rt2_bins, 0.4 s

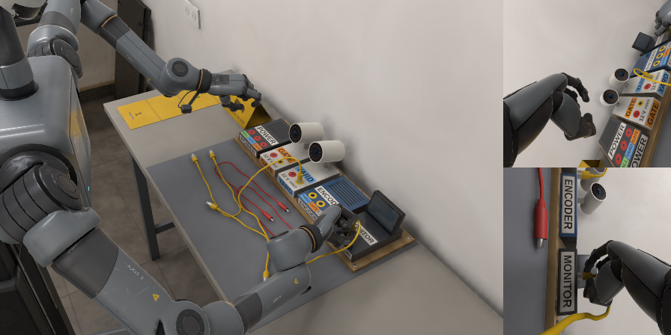R 707 -115 62, 87 -19 -46, 39 83 39, 0, tips 13 36 107, 25 56 110, 6 45 63, -14 43 56. L 544 283 195, 57 13 -81, -79 35 -50, 12, tips 17 -27 107, 26 -66 109, 6 -44 75, -13 -40 67. Base. Camera 250 -789 927, 21 73 -65, 97 -26 1

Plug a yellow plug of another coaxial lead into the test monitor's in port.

0 127 126 126 127 128 128 255 128 128 128 128 128 128 128 128 128 128 128 128 128 127 128 128 128 128 223 128 128 128 128 128 128 128 128 128 128 128 128 128 128 128
